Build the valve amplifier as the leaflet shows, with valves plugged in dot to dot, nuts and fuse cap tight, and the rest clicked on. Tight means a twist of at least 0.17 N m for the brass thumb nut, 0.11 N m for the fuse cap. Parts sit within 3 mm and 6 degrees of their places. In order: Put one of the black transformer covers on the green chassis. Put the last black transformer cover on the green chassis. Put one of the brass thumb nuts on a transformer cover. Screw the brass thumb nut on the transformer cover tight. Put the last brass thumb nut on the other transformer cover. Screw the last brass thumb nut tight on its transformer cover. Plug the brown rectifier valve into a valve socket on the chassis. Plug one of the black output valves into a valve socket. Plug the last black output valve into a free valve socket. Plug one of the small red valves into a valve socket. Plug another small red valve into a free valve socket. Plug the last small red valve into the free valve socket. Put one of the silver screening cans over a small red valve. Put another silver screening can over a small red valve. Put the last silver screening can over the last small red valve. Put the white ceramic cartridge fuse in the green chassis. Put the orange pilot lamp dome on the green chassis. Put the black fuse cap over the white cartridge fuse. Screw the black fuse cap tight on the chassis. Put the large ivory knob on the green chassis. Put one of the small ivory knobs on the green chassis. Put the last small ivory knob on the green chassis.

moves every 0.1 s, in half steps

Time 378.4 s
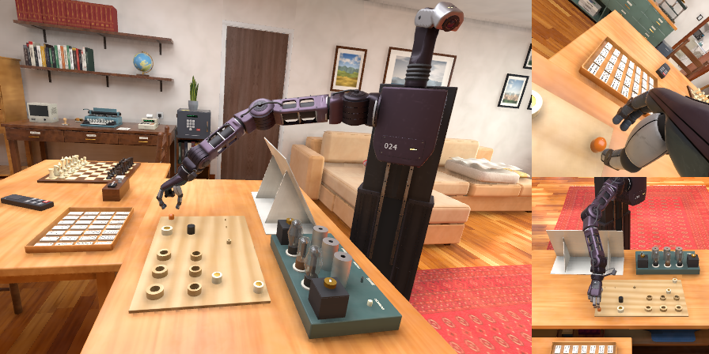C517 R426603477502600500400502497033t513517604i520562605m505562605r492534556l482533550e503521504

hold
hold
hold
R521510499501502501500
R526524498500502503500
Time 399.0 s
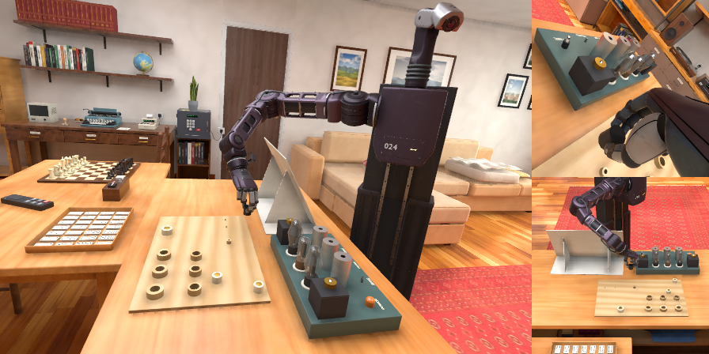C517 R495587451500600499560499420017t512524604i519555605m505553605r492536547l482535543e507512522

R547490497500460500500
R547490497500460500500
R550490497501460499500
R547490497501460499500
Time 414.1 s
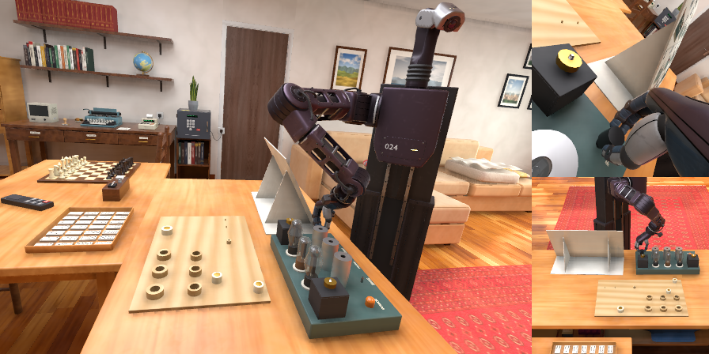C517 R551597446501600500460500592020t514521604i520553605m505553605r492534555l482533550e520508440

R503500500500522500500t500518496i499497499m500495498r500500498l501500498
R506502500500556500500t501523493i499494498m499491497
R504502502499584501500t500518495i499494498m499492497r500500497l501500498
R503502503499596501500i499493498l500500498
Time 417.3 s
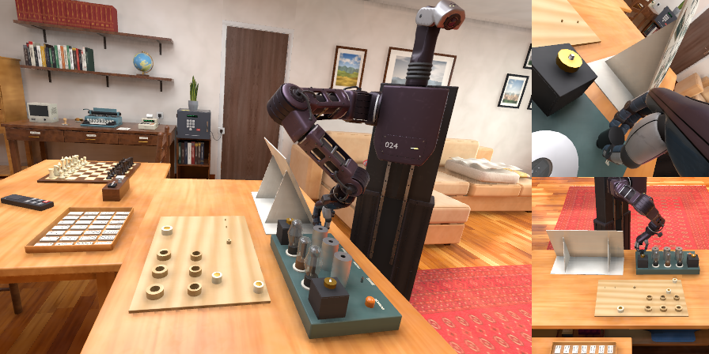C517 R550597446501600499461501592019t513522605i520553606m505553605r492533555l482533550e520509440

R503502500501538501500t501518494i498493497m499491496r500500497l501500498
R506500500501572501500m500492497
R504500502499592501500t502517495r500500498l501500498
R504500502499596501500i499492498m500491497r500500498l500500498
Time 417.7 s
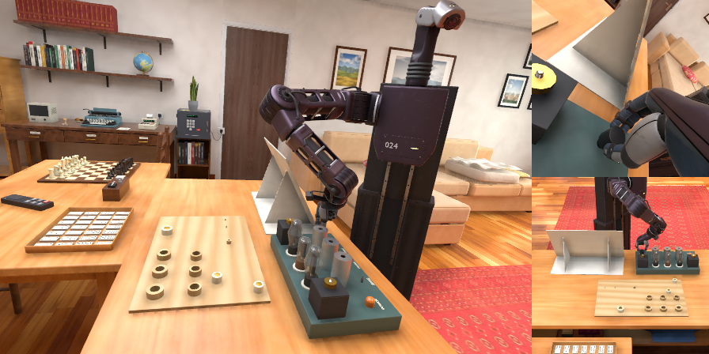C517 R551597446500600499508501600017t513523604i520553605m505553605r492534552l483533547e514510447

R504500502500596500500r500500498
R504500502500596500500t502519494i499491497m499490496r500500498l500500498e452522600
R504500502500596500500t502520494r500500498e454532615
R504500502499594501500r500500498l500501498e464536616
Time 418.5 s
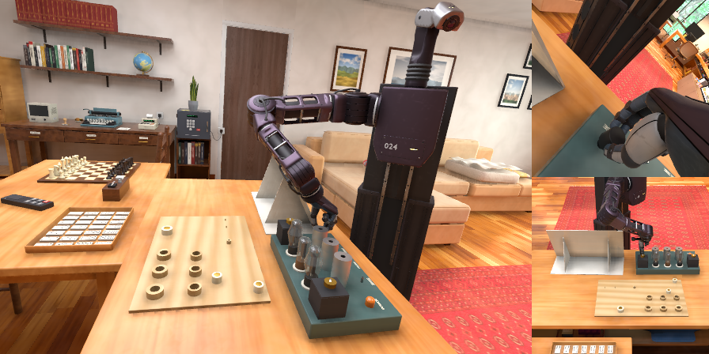C517 R551597446500600500596500529018t512523605i520553605m505554606r492533549l482533544e502517482

R506500500499510501500t500497500i501503500m500503500
Rt501495500i501505500m500505500
Rt501495500i500506500m500506500r500500502l500500501
R504502502500498500500t500498500i499504500m500504500
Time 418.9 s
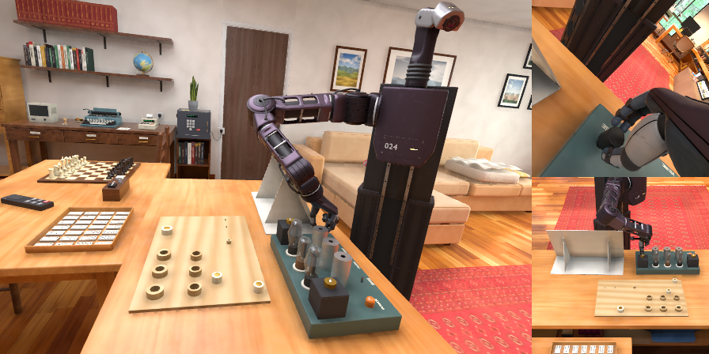C517 R551597446499600499596501526029t513518605i521559605m505560606r492533550l482533545e502517484

Rm500501499r499501504l500501503
Rt500501500l500500503
R506502503500480500500r500501503e502496482
R506502503500444500500r500500502
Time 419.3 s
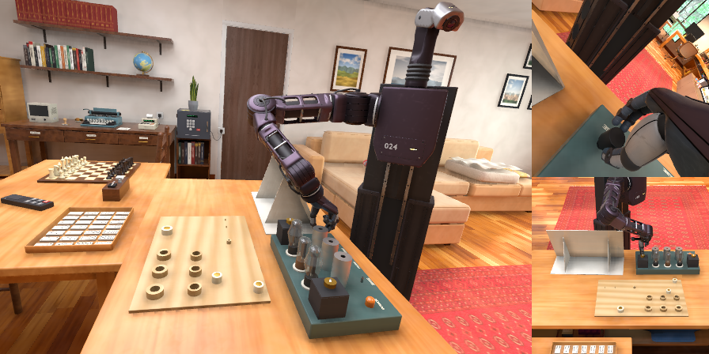C517 R551597446500600499594500535029t513518605i520560605m505560605r492534554l482533548e502517482

R503502500500414503500l501500501
R504500499500402503500l501500501
R504500502501402501500l500500501e522498421
R504500502500402500500l500500501
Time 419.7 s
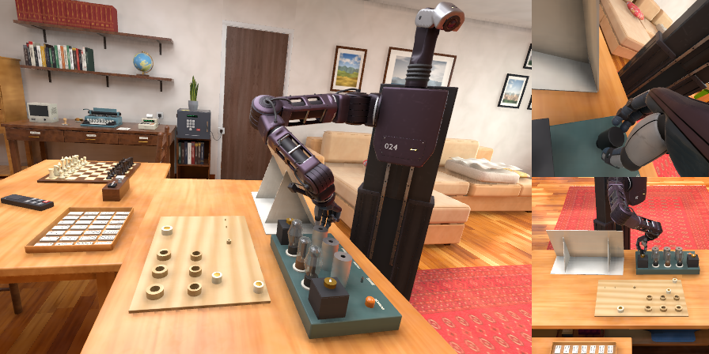C517 R551597446500600499552501585029t513518605i520560605m505560605r492534555l482533549e505517466

R503502503500402500500e532480420
R504502502500402500500e538468418
R503500500500404503500t500506500i500495500m501496500e545458416
R503500500500404503500e547462425
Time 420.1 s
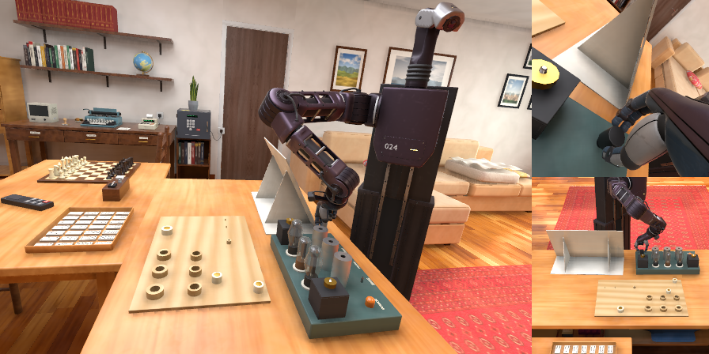C517 R551597446501600499486501599024t513521605i520557605m505558605r492534555l482533550e514512448

R503500500500424503500t500506500i500495500m500496500e538468447
R504500502500460500500t500500499i500495500m500495500
R503502503500488500500t500499500i500499500
R503502503t499506498i500498499m500499499
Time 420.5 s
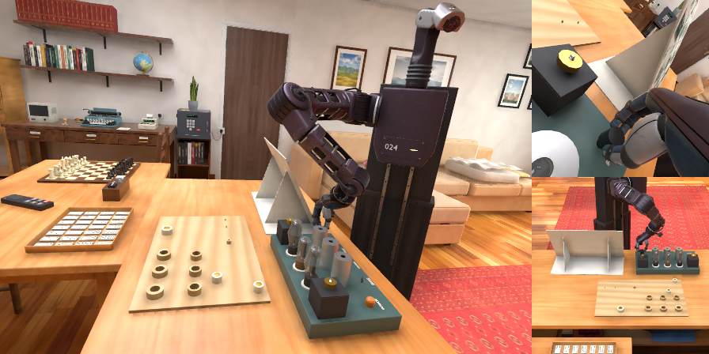C517 R550597446501600499460501592020t513521605i520554606m505554605r492534555l482533550e520508440

R504502502500522500500t500516496i499495498m500497498r500500498l500500499
R506502500500556500500t501520494i499493498m500496498l501500498
R504502502500584500500t501517495m500495498r500500497
R504500504500594500500t501517495i499492498m499493498l501500498
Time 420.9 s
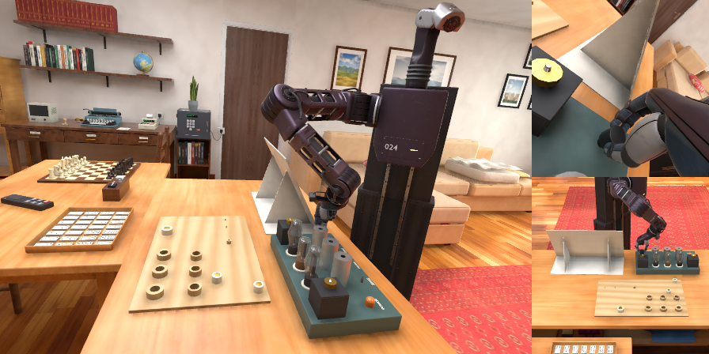C517 R550597446501600499500501600017t513524604i520554605m506555605r492534553l483533548e515509446

R504500504500596500500t502519494i498491497m499492497r500500498l500500498
R506500503500596500500t502521493i498490497m499491497r500500498l500500498
R506500503500596500500t503523492r500500498l500500498e455532606
R506500503500596500500r500500498e458540619
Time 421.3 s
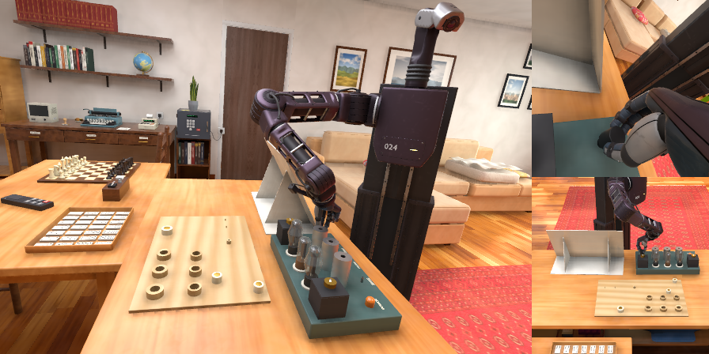C517 R550597446500600499555501583017t513524604i520553605m505554605r492534551l482533546e507512462

R506500503500596500500m500492496r500500498l500501498
R506500503500596500500
R506500503500578500500t501512496i499495498m500496498
R507500502499546501500t501500500i501500500m500500501r500500501l500499501
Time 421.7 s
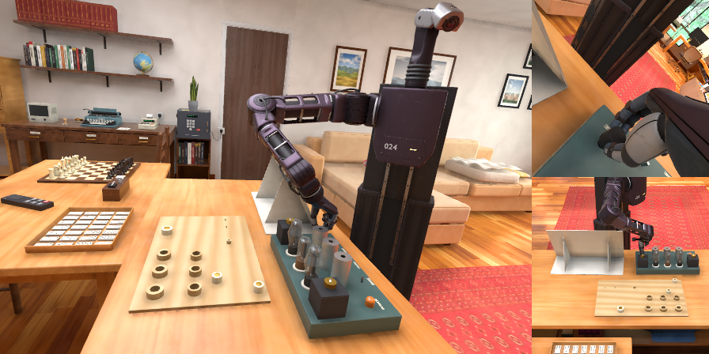C517 R550597446500600500594500535017t513524605i520553605m505554605r492534549l482534544e502516481

R507500502499518501500t501498500i500502500m500502500
Rt501496500i500504500m500504500
R506502500500502500500t501496500i499506500m500505500r500500502l500500501
R504502502m500503500
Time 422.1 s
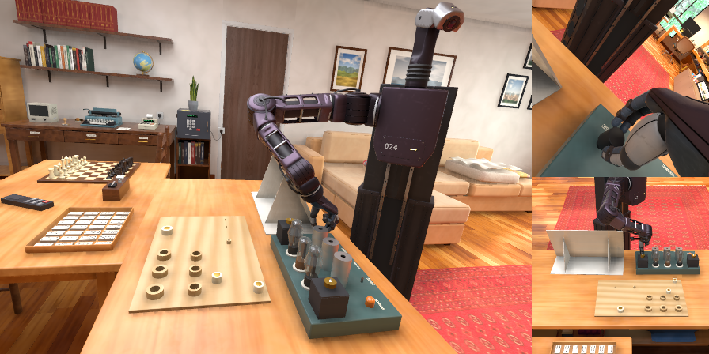C517 R551597446500600499596500527026t513520605i520557605m505558605r492534550l482533545e502516483

Rt500499500l500500501
Ri500501500r500500502l500500501
Rl501500501
R504500502501478501500r500500502l501500501
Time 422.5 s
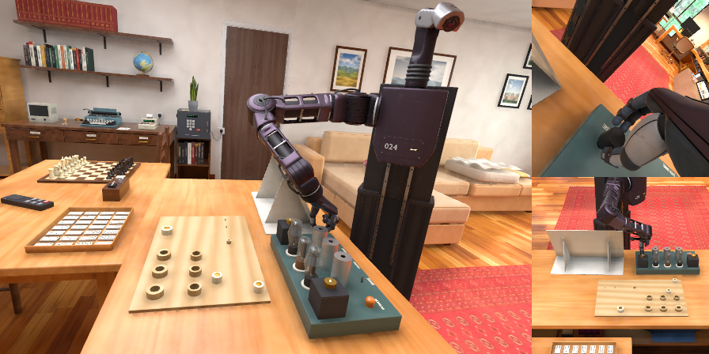C517 R551597446500600499596500526029t513518605i519560605m505559605r492533553l482533547e502516483

R504502502501442501500r500500502l500500501
R506502500500414500500l500500501e512498428
R506502500500404500500r500500502l500500501
R504500502499404501500l500500501
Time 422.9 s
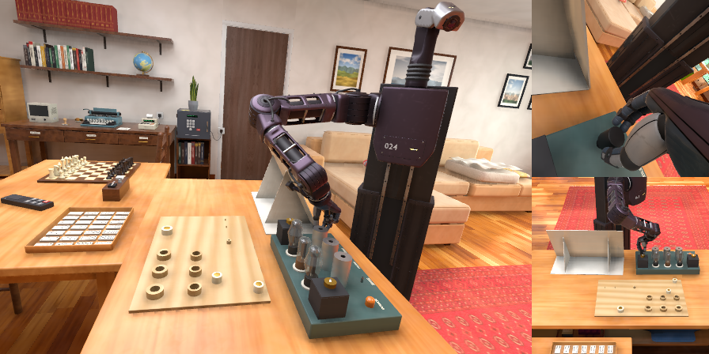C517 R551597446500600499565500576029t513518605i519560605m505559605r492533555l482533548e504516470

R503502503500402503500l500500501
R504502502501402501500l500500501e529484423
R506502500501404501500l500500502e538466415
R503500500500404503500t499506500i500495500m500496500e543456418
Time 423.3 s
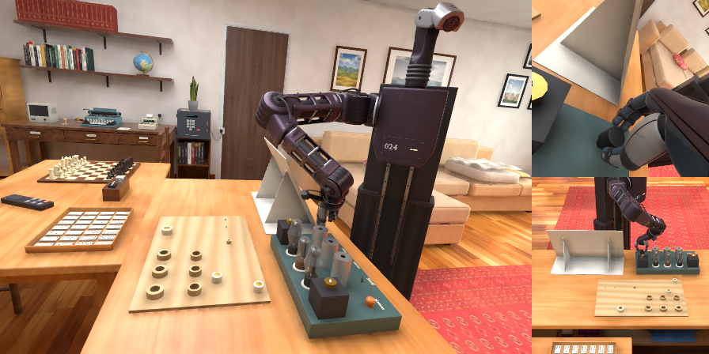C517 R551597446501600499503501600028t513519605i519560605m505559605r492533556l482533550e511514453

R503500500499402501500e546460426
R503500500500424500500t500506500i500495500m500496500e538464447
R504500502501460501500t500500499i500495500m500496500
Ri501500500m500495500
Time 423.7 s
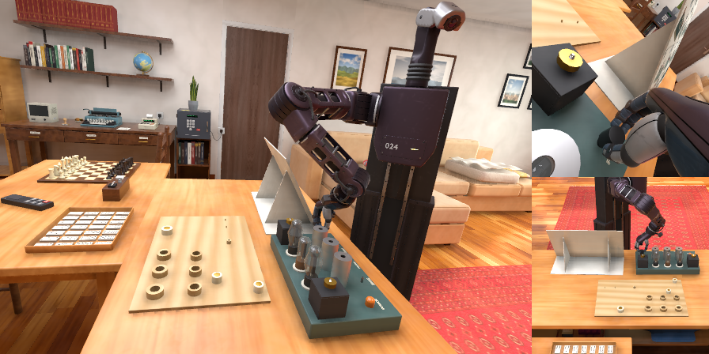C517 R551597446500600500460501592020t514522605i520555606m505554605r492533556l482533550e520508439

R503500503500500500500t499507498i500498499m500499499l501500499
R504502502500522500500t500517496i499494498m500496498r500500498l501500498
R504502502500556500500t501520495i499493498m500495498
R503500503500584500500t501515496i499494498m500495498r500500497l501500498
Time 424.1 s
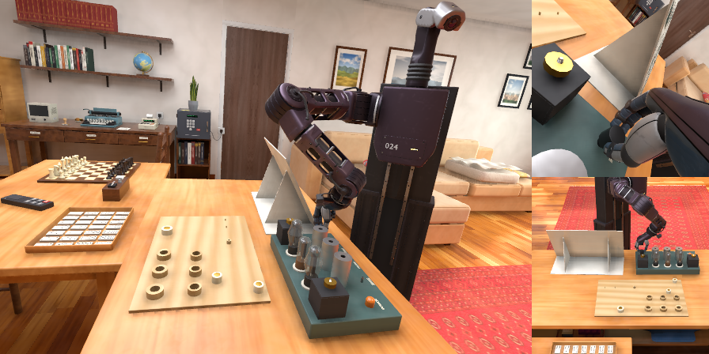C517 R551597446500600500475500597018t513524604i520554605m505555605r492533554l482533549e518509442

R503500503500596500500t501516495i499493498m500493497l501500498
R504500504500598500500t502518494i499492498m500492497r500500498l500500498
R506500503500596500500t502520493i498491497m500491496r500500498l500500498e449524598
R506500503500596500500t503522492i498490497m499490496r500500498l500500498e452536612
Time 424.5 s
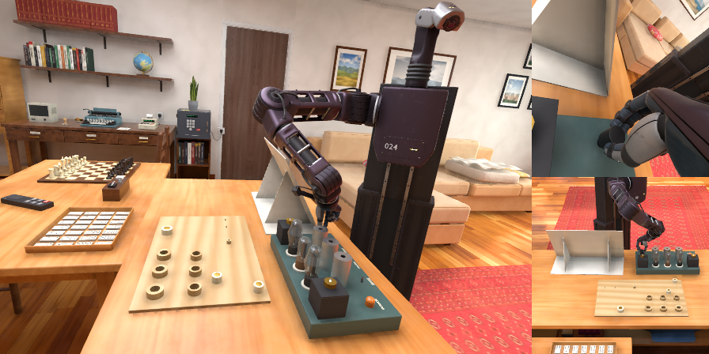C517 R551597446500600500548500588017t513524604i520554605m506554605r492533551l483533546e509511457

R504500504500596500500r500500498e460542618
R504500504499598501500r500500498l500500498
R506500503499598501500m500491496r500501498l500501498
R506500503500580500500t501512497i499495499m500495498r500500499l500500499
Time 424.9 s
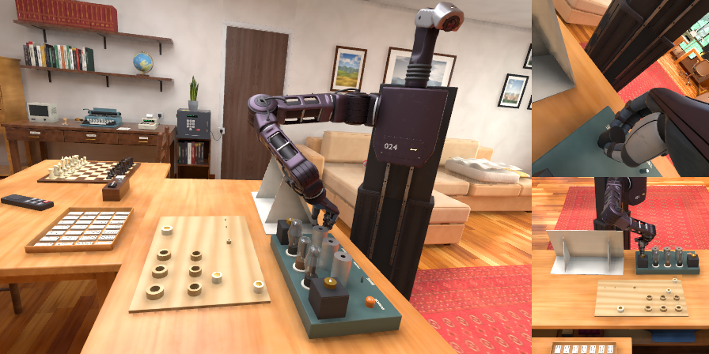C517 R550597446499600499592501540017t513524605i520553605m505554605r492534549l482533544e502517477

R506500503500546500500t500501500i500501500m501500500r500500501l500500501
R507500502500520500500t500498500i500502500m500502500
Rt501496500i500504500m500504500
Ri500504500m499504500
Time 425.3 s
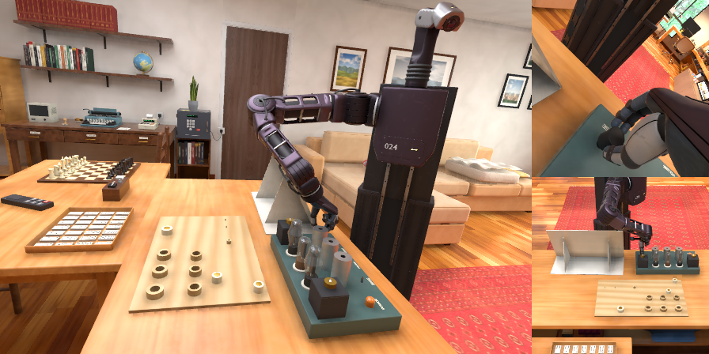C517 R551597446500600499596500527023t512521605i520556605m505556605r492533550l482533545e502517483

hold
Rt500498500m500501500r500500501
R504502502500494500500t500499500i500501500m501501500r500500503l500499502
R504502502500462500500e504498469
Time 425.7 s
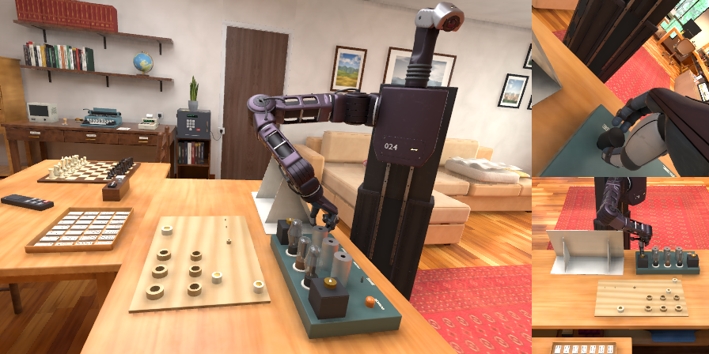C517 R551597446500600499596500528028t512519605i520559605m505559605r492533551l482533545e502517483

R504502502500426503500i500501500r499500503l501499502
R504502499500408503500r499500503l500500501
R504502499501402501500r500500502l500500501e518496423
R504500502500402500500l500500501
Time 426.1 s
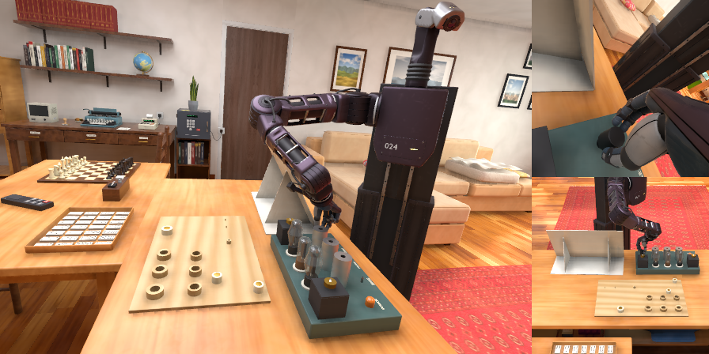C517 R551597446500600499559501581029t512519605i520560605m505560605r492533555l482532548e505517468

R503500503500402500500l500500501e528488424
R504500502501402501500l500500501e532478423
R503500500500402503500t500506500i500495500m500495500l500501502e542464416
R503502500500402503500e545460422
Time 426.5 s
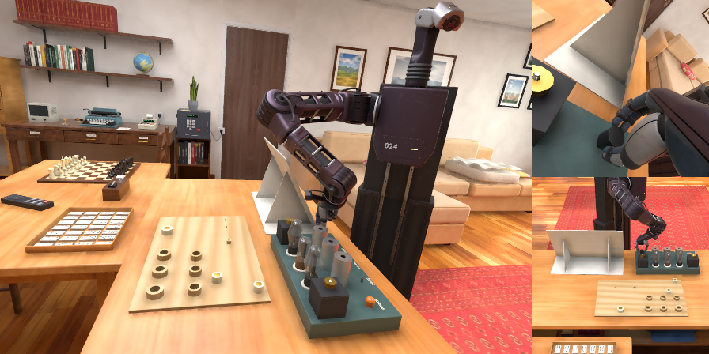C517 R551597446501600499494501600023t513521605i520557605m505557605r492533555l482533550e512513450

R504502502500410500500t500506500i500495500m500495500
R504500502500440500500t500501500i500495500m500495500
Rt500503499i500499500m500499500
Rt500511497i499495499m500496498r500501499l500500499
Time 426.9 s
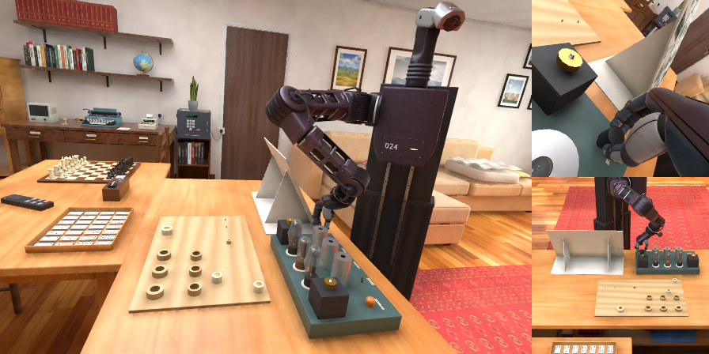C517 R551597446501600499460501592020t514522605i520555606m505554606r492533555l482533550e519510441

R503502500501508501500t500520493i499492497m500493496r500500498l501500498
R504502502501538501500t501524491i498490496m500490495r500500497
R504500502500572500500l501500498e463490546
R503500503500592500500i498490497m499489496r500500498l500500498
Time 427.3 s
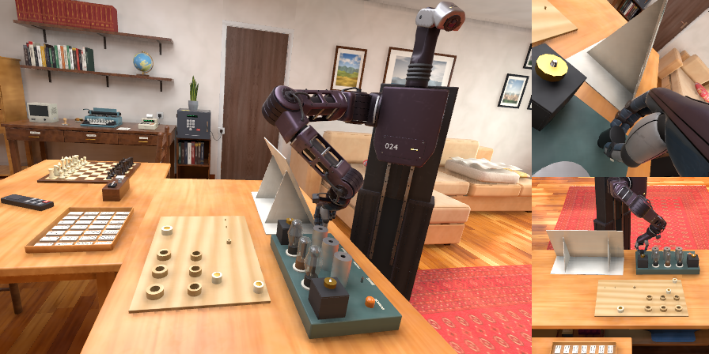C517 R551598446501600500492500600017t513525604i520554605m506554605r492533552l483533548e516510445

R504500504499596501500r500500498l500500498
R506500503499596501500r500500498l500500498
R506500503500596500500e449526606
R506500503499594499500m500490496r500500498l500501498e456542616
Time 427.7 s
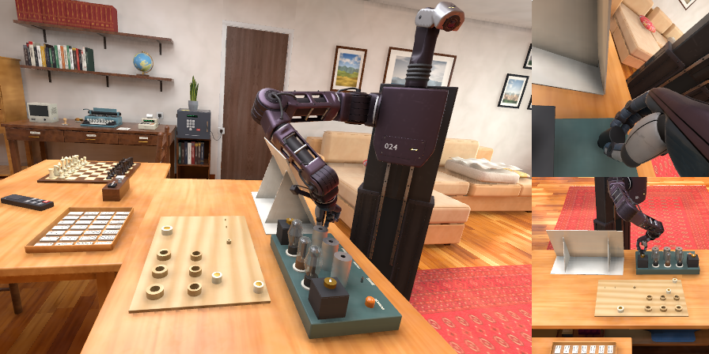C517 R551598446500600499548501588017t513524604i520554605m505554605r492533550l482533546e508512459

R504500504500596500500
R506500503500596500500
R506500503500590500500t501518494i499493498m500492497r500501499l500500499
R506500503499562501500t501506498i500498499m500497499r500501500l500499500
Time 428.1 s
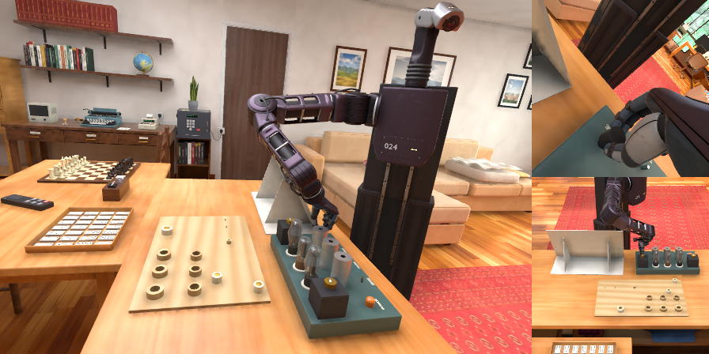C517 R550598446500600500594500535017t512524604i520553605m506554605r492534548l482534544e502516479

R507500502499532501500t501499500i500501500m500501500r500500501l500500501
R506500500500510500500t501497500i500504500m500503500
Rt501496500i500506500m500505500
Rt501496500i500506500m500505500r500500502l500500501
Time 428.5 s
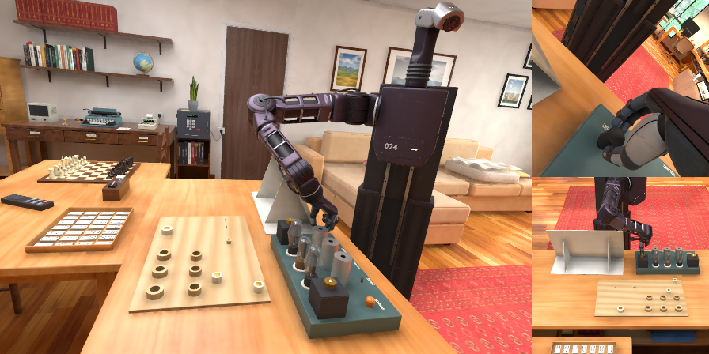C517 R551597446500600500596500527026t512520605i520558605m506558605r492534549l482534545e502517483

Rt500498500i500503500m500503500l500500502
Rr499501504l500500503
R504502502499480501500r499500503
R504502502499444501500r500500503
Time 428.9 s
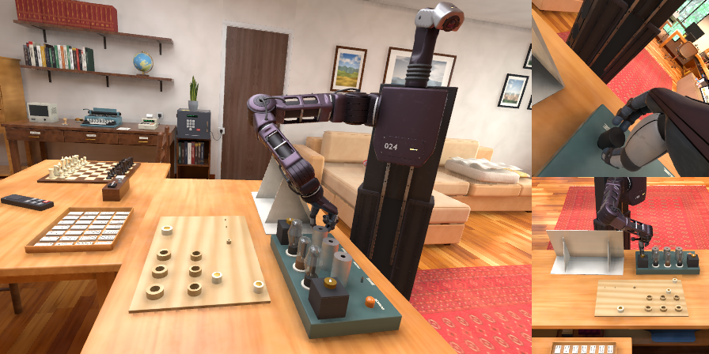C517 R551597446500600499594501535029t513518605i520560605m506560605r491534553l482534548e502517482

R504502502501414501500r500500502l500500501e512500428
R506500500501402501500r500500502
R506500500501402501500e521496423
R504500502500402500500
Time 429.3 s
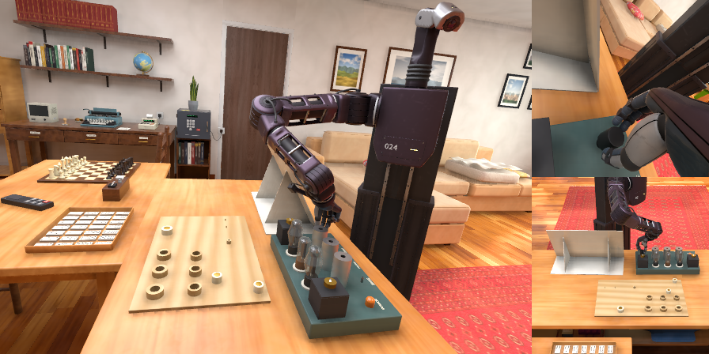C517 R551597446500600499552501586029t512518605i520560605m506560605r492534555l482534549e505517466

R503502503500402500500e532480420
R504502502499402501500e538468418
R503500500500404503500t500505500i500496500m500495500l501499501e543464421
R503500500500404503500e546464426
